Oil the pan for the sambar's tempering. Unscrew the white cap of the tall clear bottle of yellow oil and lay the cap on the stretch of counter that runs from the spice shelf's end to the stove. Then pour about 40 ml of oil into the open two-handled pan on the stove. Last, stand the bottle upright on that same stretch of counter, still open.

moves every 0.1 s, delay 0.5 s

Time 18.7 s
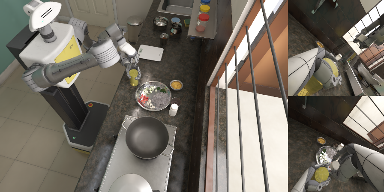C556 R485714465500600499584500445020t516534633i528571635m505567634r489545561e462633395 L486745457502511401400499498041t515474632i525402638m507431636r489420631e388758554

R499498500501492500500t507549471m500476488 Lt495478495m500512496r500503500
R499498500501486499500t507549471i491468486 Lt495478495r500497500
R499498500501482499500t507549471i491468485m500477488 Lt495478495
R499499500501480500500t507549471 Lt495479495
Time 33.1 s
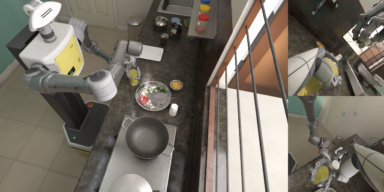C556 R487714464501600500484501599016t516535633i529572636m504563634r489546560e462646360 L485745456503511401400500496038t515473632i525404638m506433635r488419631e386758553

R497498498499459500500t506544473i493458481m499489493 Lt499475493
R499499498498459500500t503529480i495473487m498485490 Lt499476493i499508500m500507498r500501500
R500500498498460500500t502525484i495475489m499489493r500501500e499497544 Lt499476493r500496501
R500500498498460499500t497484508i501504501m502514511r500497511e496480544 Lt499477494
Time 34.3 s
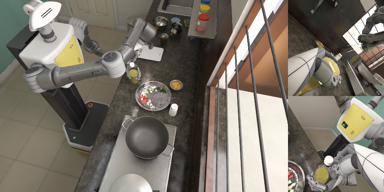C556 R486713465499600500403499477000t519551632i525563635m506550633r489543570e467655401 L486745456502512401400500498037t515471632i525405638m506431636r489418631e388758554

R499499499t502508494i497487496m501509507r500500497 Lt498478494
Rt500499499i495493498m500510507r500501497 Lt498478494r500501500
Rt498492502i497497500m501510506r500501497 Lt498478494r500495501
Rt498488503i499500501m501509505r500501497 Lt498478494
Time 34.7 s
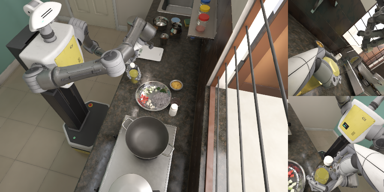C556 R486713464499600500403499476000t520558629i526562636m505535623r489543568e467654401 L486745455502512401400499498037t515471632i525403638m506432635r489417631e388758554

Rr500501498 Lt498478494r500500501
Rr500501500e502513499 Lt498478494r500506499
Rr500500502e504525498 Lt498478494
Ri500499500r500500503e504530499 Lt497478494r500501500
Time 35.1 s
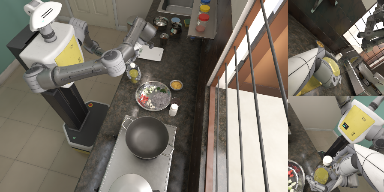C556 R486713465499600500403499476000t520556628i528561636m505543629r489544564e467654401 L486745456501513401400499498037t515471632i524403638m506432635r489421630e388758553

Ri500499499m500506503e502525500 Lt497478494r500495501
R498496499t498488503i500504500m501512504r500499503 L498497498t497478494
R498491499500500499500t496477503i502514500m501522504r500498505 L498496496t497478494m500507499r500501500
R498485499t495472502i500518500m501528502r500499506 L498496492t497478494i500507501r500506499
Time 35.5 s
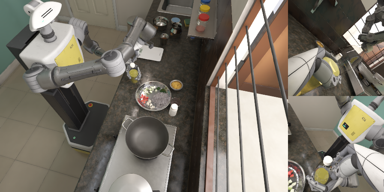C556 R486713465499600500403499476000t519549630i526561637m506548632r489545561e467656401 L486745456502513401400499498037t515471632i524403638m506432635r489418631e388758553

R498482499i500518499m500521500r500499505e498485503 L499496489t497478494m500507498
R498484499i498510499 L499497486t497478494m500509497r500499500
R499487499500502499500t500497501i499504500r500500501 L499499486t497478494r500495501
R499493499500512499500t500500501 L498502489t497478494m500508498r500496501
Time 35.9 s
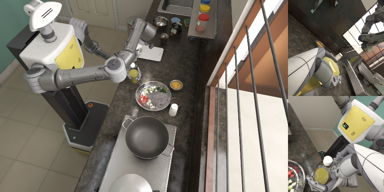C556 R486713465499600500403499476000t518547630i526561636m506552634r489545565e468665400 L486745455502513401400499498037t515471632i524403638m506432635r489416631e388758553

R499497499500524500500t500501501i500499500 L498504493t497478494m500507498r500503499
R498500499500537500500e502497470 L499504499t497478494r500507499
R498499499501546500500 L499504504500500500500t497478494
R499499499501551500500t500501500 L499504507t497478494r500498501
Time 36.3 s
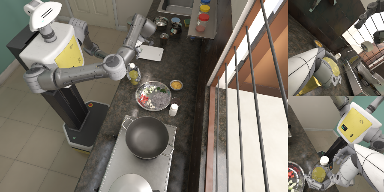C556 R486706465500600500403500476044t514520632i526581636m507580636r489543571e468660400 L486744451502512401400499498038t515471632i525402638m507432636r489420631e388761548

R499499498501552500500t500502501e496493447 L499504509500500500500t497478494r500494501
R500500499501552500500 L500504511499500500500t497478494
R499499499502552500500e488478451 L500504511t496478494r500501500
R499499499502552500500 L500504511t496478494r500505499
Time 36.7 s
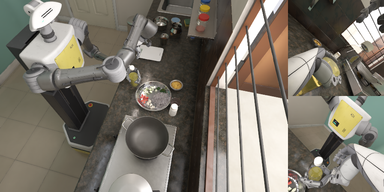C556 R486705465501600499400501508045t514520634i526581636m507581636r489543571e468658393 L486745449502512401400499498038t515471632i525403638m507432636r489420631e388763545

R498499499502551500500e480456468 L499504511500500499500t496478494m499508498
R498499499502547499500 L499504509t496478494r500499500
R498499500502543499500 L500504507t496478494r500496501
R498499500501540499500 L500504505501500500500t496478494
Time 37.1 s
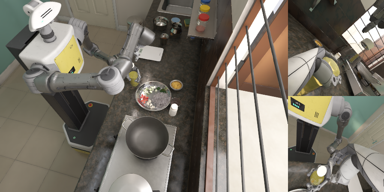C556 R486705464501600498431502573043t514521634i526580636m507581636r489543571e467654373 L486745452502511401400499498038t515471632i525402638m508431636r489416631e388760550

R498499499501537500500e482461510 Lt496478494r500501500
R497499499501534500500e498499497 Lt496478494r500503499
R498500499501537499500e510523492 Lt496478494
R500500499501544499500 Lt496478494m499509497r500499500
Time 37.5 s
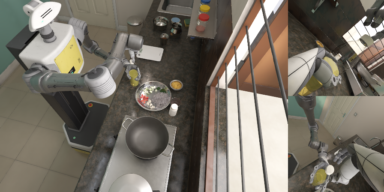C556 R486705464500600498497502600043t514522635i526580636m507581636r489543571e459637360 L486746456502509400400499498038t515471632i525402638m508431636r489420631e387758554

R500499500500550499500 Lt496478494i501507501
R498499502500551499500 Lt496478494
R498499502499551499500e501484548 Lt496478494r500501500
R499500501499552499500 Lt496478494r500502500
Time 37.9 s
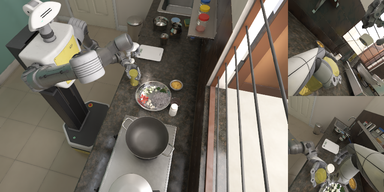C556 R486705464499600498549502587043t514522635i526580636m507581636r489543571e453622363 L485746457502509400400499498039t515471632i525402638m508431636r489419631e388757555

R499500500498548499500e495484553 Lt496478494
R498500500498537500500 L499503501501500499500t496478494r500498500
R498499499498525500500 L499503501t496478494
R498499499499512500500 Lt496478494
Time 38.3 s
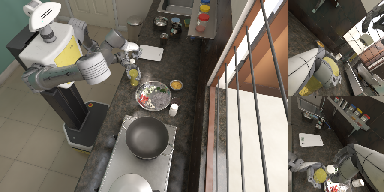C556 R486705464498600501593501537043t514522635i526580636m507581636r489543571e456625369 L486746456502509400400499498039t515471632i525402638m508431636r489418631e387757555

Lt496478494r500503500
R499500499499500500500 Lt496478494r500504499
Lt496479495r500503500
R498501501 Lt496479495r500497500
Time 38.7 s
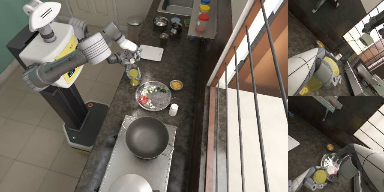C556 R486705465499600501596501473043t514522635i526580636m507581636r489543571e455619388 L486746457502509400400499498039t515471631i526402638m508431636r489419631e387758555

R495505503 Lt496478494
R494510503 Lt497478494
R496513502 Lt497478494r500503500
R498513501 Lt497478494r500505500
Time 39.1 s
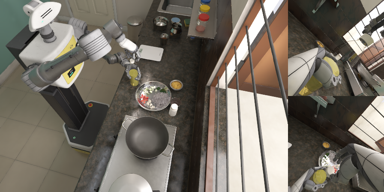C556 R486705464499600501593501462043t514522635i526580636m507581636r489543571e455619392 L486746456502509400400499498039t515471631i526402638m508431636r489420631e387758554

R498512500 Lt497478494r500504500
R499508499 Lt497478494r500497500
Lt497478494r500496500
Lt497478494
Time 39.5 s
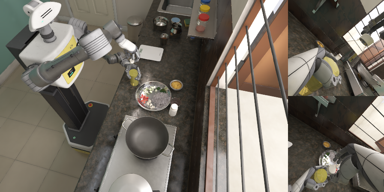C556 R485707465499600500593501462043t514522635i526580636m507581636r489543571e455620393 L486746457502509400400499498039t515472632i526402638m508431636r489417631e387758555

Lt497478494r500502500
Lt497478495r500505500
Rt501504500i500496500m500496500 Lt497478495
R499500499t501507500i500492500m500493500 Lt497478494r500497500
